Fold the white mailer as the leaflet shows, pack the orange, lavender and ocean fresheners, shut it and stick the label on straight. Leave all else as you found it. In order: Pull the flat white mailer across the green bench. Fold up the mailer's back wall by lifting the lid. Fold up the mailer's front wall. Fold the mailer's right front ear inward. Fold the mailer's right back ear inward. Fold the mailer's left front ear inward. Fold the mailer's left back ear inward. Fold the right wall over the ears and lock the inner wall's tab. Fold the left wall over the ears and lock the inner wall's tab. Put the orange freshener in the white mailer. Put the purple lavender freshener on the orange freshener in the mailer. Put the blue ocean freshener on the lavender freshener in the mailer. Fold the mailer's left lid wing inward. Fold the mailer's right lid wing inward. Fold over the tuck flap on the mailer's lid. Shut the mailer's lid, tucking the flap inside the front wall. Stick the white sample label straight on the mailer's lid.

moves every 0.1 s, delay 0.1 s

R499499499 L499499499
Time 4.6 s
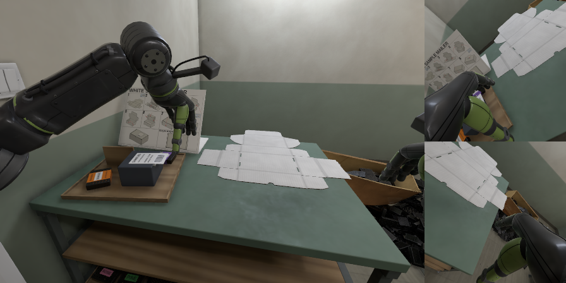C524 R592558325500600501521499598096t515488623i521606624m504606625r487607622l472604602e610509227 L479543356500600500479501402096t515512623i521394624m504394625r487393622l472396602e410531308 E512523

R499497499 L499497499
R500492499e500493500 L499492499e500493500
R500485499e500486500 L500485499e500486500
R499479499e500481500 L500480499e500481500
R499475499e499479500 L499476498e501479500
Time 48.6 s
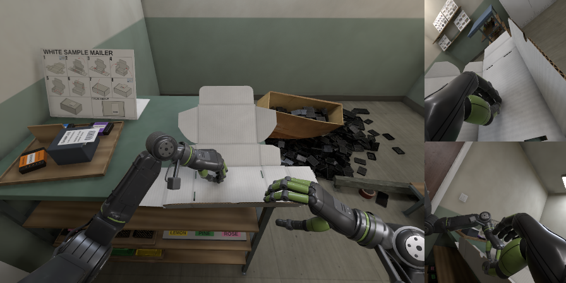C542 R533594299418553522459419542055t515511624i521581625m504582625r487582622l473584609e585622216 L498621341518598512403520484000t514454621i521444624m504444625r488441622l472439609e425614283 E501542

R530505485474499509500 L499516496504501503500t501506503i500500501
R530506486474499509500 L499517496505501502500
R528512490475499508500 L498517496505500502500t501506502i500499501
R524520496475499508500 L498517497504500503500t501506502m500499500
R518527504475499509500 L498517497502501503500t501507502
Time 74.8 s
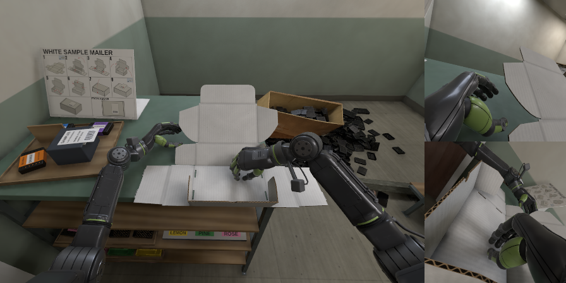C542 R520621343483597518403480514006t515537623i521558626m504558625r487559622l472560609e592604276 L466613386588539526510539408052t515487624i521419625m504419625r488418622l472415609e425617278 E501542

L502494496514507505500e495496503
Rt507487504 L501495496514508505500
Rt507487503 L502494496514508504500
R499518498 L503494496514508504500
Rt507487502 L503494496513508505500r500499500
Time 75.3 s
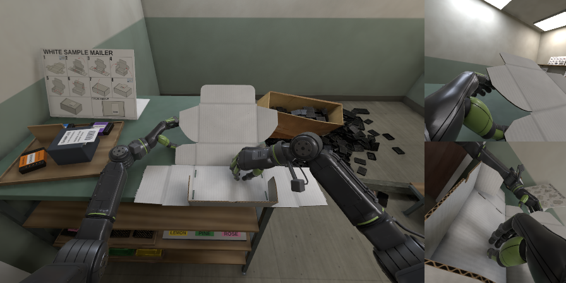C542 R520620343483597519403480514006t515537625i521558626m504558625r487559622l472560609e592604277 L468610385588540524494561421078t515500624i521407625m504406625r488407622l472405607e425615281 E501542

R499517498t506487502 L502495497510506504500
L500497499506503502500i501500500
Rt506486503 L500500500
hold
hold
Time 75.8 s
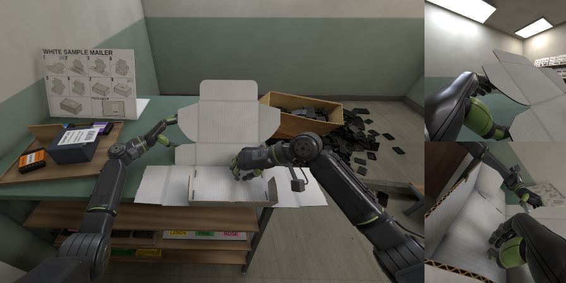C542 R520621343483597518403480514007t515536624i521558626m504558625r487559622l472560609e592604276 L469608383588542523484572432078t515500624i521407625m504406625r488406622l472405607e426613283 E501542

Rt505487503
hold
L501501502i500499500
L501502502
hold
Rt505486503 Li500501500
Li500501500
Rt504486503
L501498499504503501500
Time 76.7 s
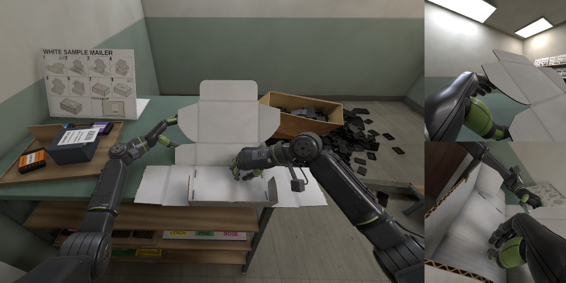C542 R520621343483597518403480514007t515536624i521558626m504558625r487559622l472560609e592604277 L469609383588542523484572432078t515500624i521407625m504406625r488406622l472405607e426613284 E501542

L502495497509506503500t500501500i500498500m500499500r500499500l500498499
L501494494505504502500t500506500i500494500m500494500r500494500l500495498
L499497490495501499500i500493500
L497500487489499497500i500494500
L497499486488498496500t500497500i500501500m500503500r500501500l500503501
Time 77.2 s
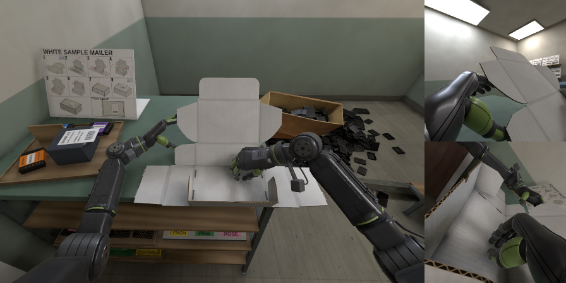C542 R520621342483597518403480514007t515536624i521558626m504558625r487559622l472560609e592604276 L469607379589542519480572434090t515505624i521400625m504401625r487400622l472402606e425613283 E501542

Rt504486503 L499500489485498496500t500494500i500505500m500506500r500504500
L500502492481499495500
L500503493479499495500i500505500r500504500
L501504493478498495500
L501504493478498495500
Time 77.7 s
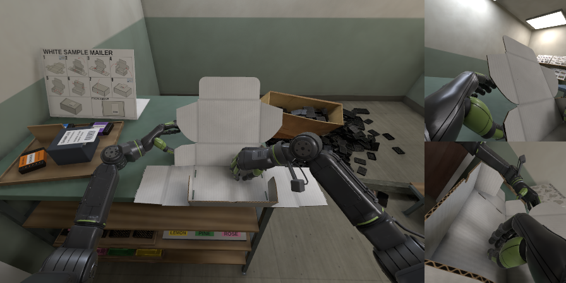C542 R520621342483597518403480514007t514536624i521558626m504558625r487559622l472560609e592604277 L469608373592539508487548413078t514499624i521405625m504406625r488405622l473409608e420617277 E501542

L501504493479498495500t501500500i500501500m500501500r500502500
Rt504486503 L504503493480498495500i500501500e487499494
L508502492482498495500
L511501492483497496500t503502500
L512501492484498496500t503498500i500503500m500503500r500501500l499500500
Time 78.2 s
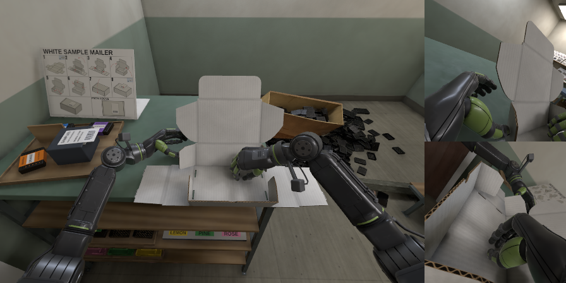C542 R520620342483597518403480514007t514536624i521558626m504558625r487559622l472560609e592604277 L472609369595532499494514401075t513497624i521407625m504407625r488407622l473409608e414616273 E501542

L518501491488501495500t502496500m500502500r500504500
L526501490493505494500t501487500i500507500m500504500r500506500l500502500
L524501491497505495500t502478499i500512500m500507500r500507500l500502500
Rt504487503 L514501494500502497500t502467494i500519499m500511499r500506500l500503500
L508500495500500497500t503468492i500519498m500513499r500505500l499502499
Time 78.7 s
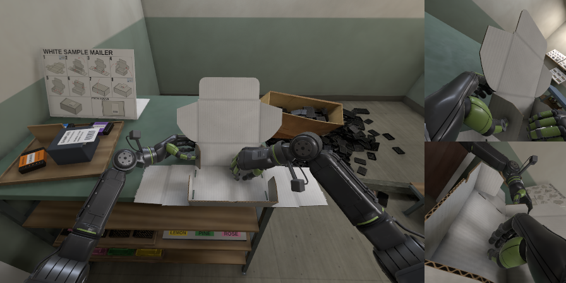C542 R520620343483597518403480514007t514536624i521558626m504558625r487559622l472560609e592604277 L482609363597523490490499400051t515481624i521417625m504414625r488414622l474415610e416618272 E501542

L506500495500499497500t501482495m500512499r500510500l499507499
L506501495t500500501i500508499m500509500r500513500l499510498
L507501495501500498500t498512505i500504500r500513500l500511499
L507501495500499498500i500501501r500509500l500508500
L505500497m500501501r500506500l500505500
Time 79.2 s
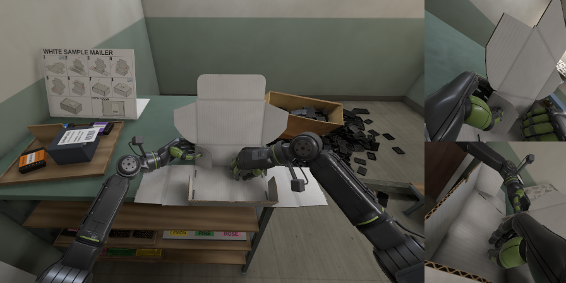C542 R520620343483597518403480514007t514536624i521558626m504558625r487559622l472560609e592604277 L485609360598518492491500400023t516468623i521430625m504429624r488430622l473428609e418620269 E501542

L505500498500499499500l500503500
L504500499500498499500m500501501r500502500l500502500
L504500498500498499500t500501500
L504500498
L505500500501498500500t501493498i500504499m500502499
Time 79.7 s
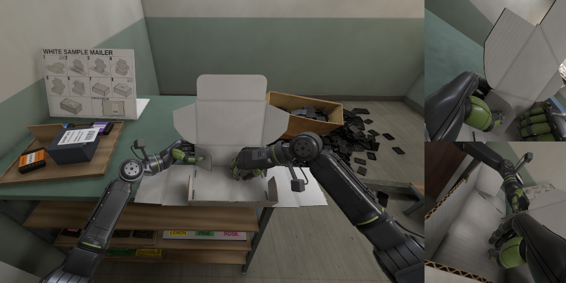C542 R520620343483597518403480514007t514536624i521558626m504558625r487559622l472560609e592604277 L487609359599516495495500400028t515473624i521429625m504430625r488434622l473433609e419622267 E501542

L505500502501498500500t502484496i500507499m500504499
L504501503501498499500t503478493i500511498m500506498
L503501504502498499500t502486496i500509498m500503499
L503500503502498500500t500493498i500510498m500504499r500503500l500503500
Lt499502501i500506499m500502500r500504500l500504500
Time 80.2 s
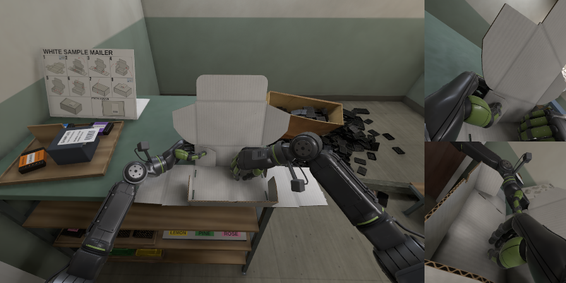C542 R520620343483597518403480514007t514536624i521558626m504558625r487559622l472560609e592604277 L489609360599516499499503400006t517456620i521435624m504435624r488434622l473433609e421623266 E501542

Lt499506503i500504500m500501501
Lt499507503i500502500r500503500l500502500
Lt499507502i500501500l500502500
Lt499504501r500502500l500502500
Li500500501
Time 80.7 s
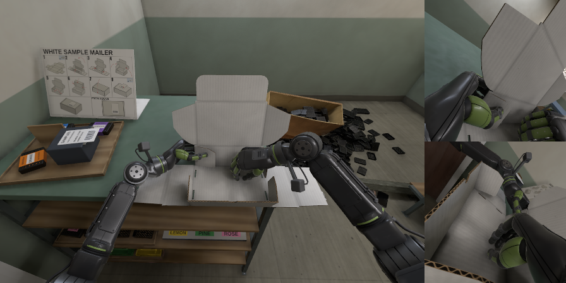C542 R520620343483597518403480514007t514536624i521558626m504558625r487559622l472560609e592604277 L489609360599516500499504400013t516465623i521436625m504436625r488439622l472438609e421623266 E501542

hold
Li500501500
L500500500502501502500
L500499500504502504500t500501500i500500499m500499500r500498500l500498500
L500499499505502504500t500503500i500498499m500496500r500496500l500496500
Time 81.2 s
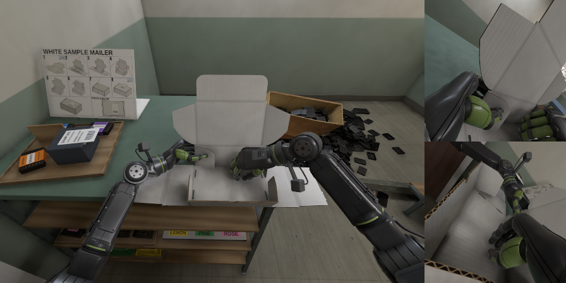C542 R520620343483597518403480514007t514536624i521558626m504558625r487559622l472560609e592604277 L489609360598518499498506400016t515466623i521434626m504436625r488440622l472439609e421623266 E501542

L500499499505501504500t500507500i500496499m500494500r500493500l500493500
L500499499504501504500t500522501i500482500m500482501r500483500l499481500
L500498499505502504500t500532500i500473499m500482501r500478500l499477500
L500498499505502505500t500532498i500473498m500483500r500482500l500483500
L501498499505502505500t499517498i500481497r500487499l502492499
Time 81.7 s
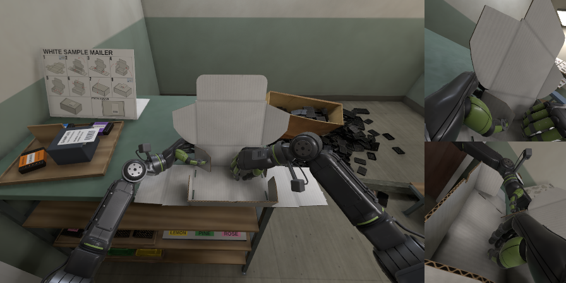C542 R520620343483597518403480514007t514536624i521558626m504558625r487559622l472560609e592604277 L489609359597526498494515401063t516492625i521411625m504418626r488420622l471415610e420622266 E501542

L501498499505502504500t499500500l501497499
L501497499505502505500t499492501i500503501l501497499
L502496499505502505500t500490502i500512503m500503500r500505500l500499499
L502496499505502505500t500492501i500513503l500502500
L502496499506502506500t501493501i500511501m500505500r500506500l500505500
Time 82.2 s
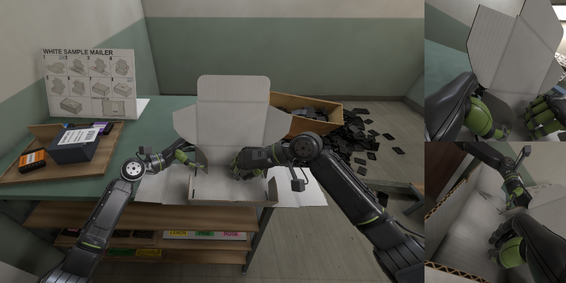C542 R520620343483597518403480514007t514536624i521558626m504558625r487559622l472560609e592604277 L489609358595533498490522403070t515496624i521407625m504413625r488413621l473412609e418621267 E501542

L502495499506502506500t500493500i500507500r500504500l499504500
L503495499506502506500t500493500i500505500m500504500r500503500l499503500
Rt505488503 L503498498507502506500t500496500i500502500m500502500l500502500
L504506494509500505500t500502500i500499500m500499500r500499500l501499500
R500517498 L506513492510499504500t500506500i500496500m500496500r500497500l501497500
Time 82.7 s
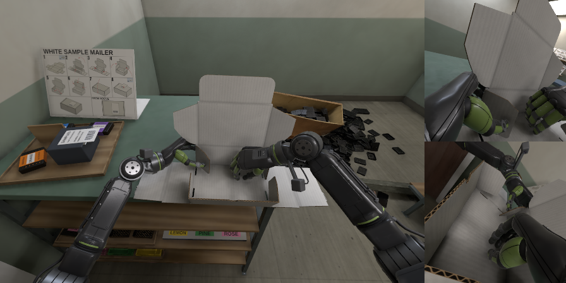C542 R521620343483597519403480514008t514535624i521558626m504558625r487559622l472560609e592604277 L489609357592540500486532406055t515488625i521416625m504418625r488419622l472417609e417621267 E501542

L507516493507500503500t500507500i500495500m500495500r500495500l501498501
R500516498 L506515496503501503500t500499500i500501500m500501500r500501500l500501500
L502509499503499504500t500499500i500499500m500501500r500501500l500501500
Rt507490502 L498503500504497504500t500508500i500492500m500490500r500489500l499489497
R499516498 L497505498t500515500i500488500m500487500r500486500l499486496
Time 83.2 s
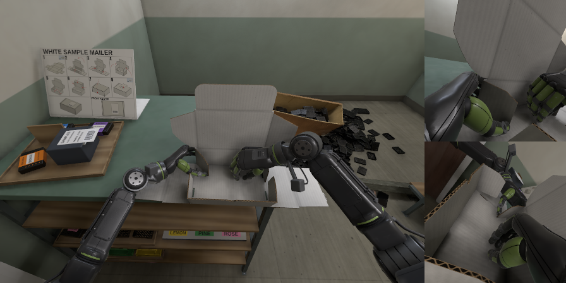C542 R520620343483597518403480514008t513535625i521558626m504558625r487559622l472560609e592604277 L490615354590544506486540410063t515492625i521413626m504416625r488417622l473416610e418624262 E501542

L498508497t500512499i500487499r500487500
Rt507490503 L500507497l500496498
R499517498 Lt496507498r500498500
Lt495504499i500504501m500501500r500506500l500503501
Lt496500500i500507501m500503500
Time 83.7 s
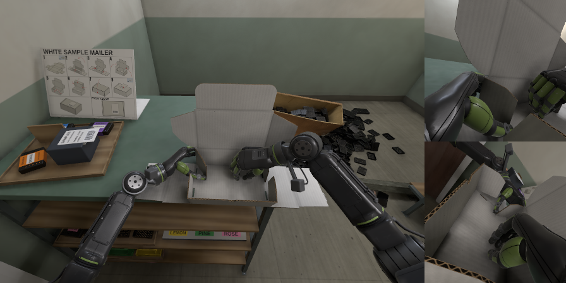C542 R520620343483597519403480514008t513535625i521558626m504558625r487559622l472560609e592604277 L489617354589544508487541410084t520499625i521397624m504403625r488402622l473404607e418624260 E501542

Rt508490502 Lt496502500m500502500
L501505500t496504500i500503501
L502506500
L502507500t495506499m500499500
Lt494505499
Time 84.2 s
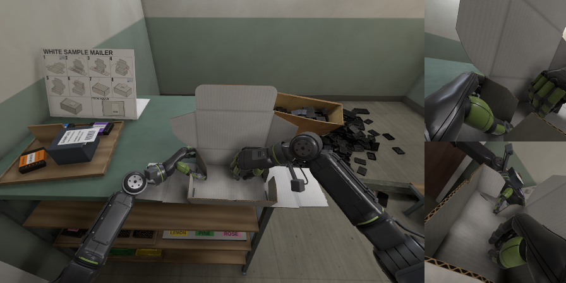C542 R520620343483597519403480514008t513535624i521558626m504558625r487559622l472560609e592604277 L489617354589544507487541410080t521498626i521401625m504405625r488408622l473410609e418624260 E501542

L502507499t494503499i500502500m499500500
Rt509491502 L502508499t494502499i500503500m500501500
hold
Lm500502500r500501500l499497499
Lt493505499m500501500
Rt509492502
Lt493506499
hold
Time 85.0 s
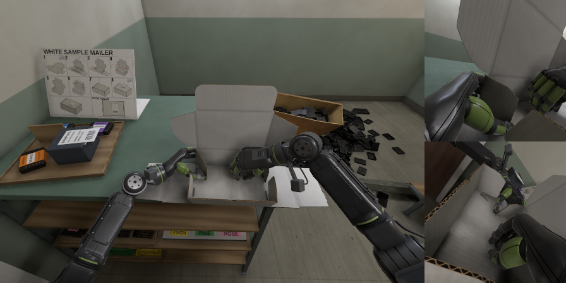C542 R520620343483597519403481514008t513535624i521558626m504558625r487559622l472560609e592604277 L489618354589544507487541410077t523497626i521403625m504406625r488409622l473409609e418624260 E501542

R500500501500500500500 Li500500501m500499500
R501498500499499500500t510492502 L503507500t492506499
R502497499498499501500t506491502i500502500m500503500r500502500l500503500 Lt492506499
R503480496t502481500i500514500m500513500r500512500l500512500 L503506498i500501500
R504456495500501501500t500467498i500521500m500526500r500526500l500521501
